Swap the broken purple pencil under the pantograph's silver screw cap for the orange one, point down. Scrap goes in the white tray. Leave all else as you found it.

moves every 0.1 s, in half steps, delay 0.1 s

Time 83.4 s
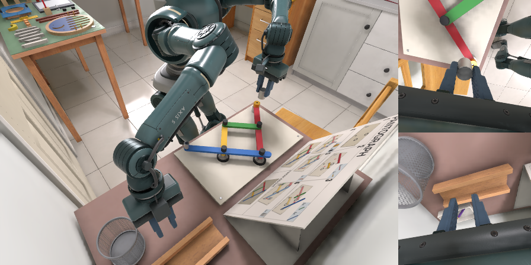C548 R476631302516597480577501564026e510554372 L557625412500600500438500578026e573564485

R457506628522454524500
R463506612518458522500
R471504586514468518500
R479502558510478514500
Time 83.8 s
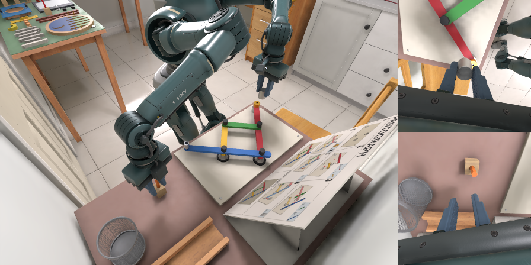C548 R468632327505600497554500584026e517551378 L557625412500600500438500578026e573564485

R488502528
R496502510502496504500
hold
hold
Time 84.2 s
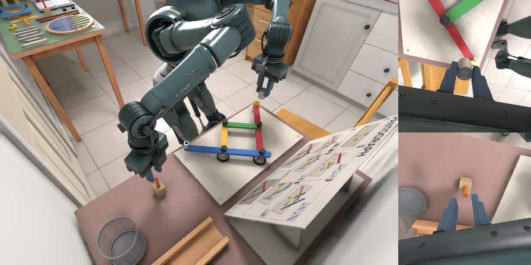C548 R466632333500600500548500588026e519551380 L557625412500600500438500578026e573564485

R500512500500492500494
R500524500500486500500
R502532500500484500500
R502532500500486500500
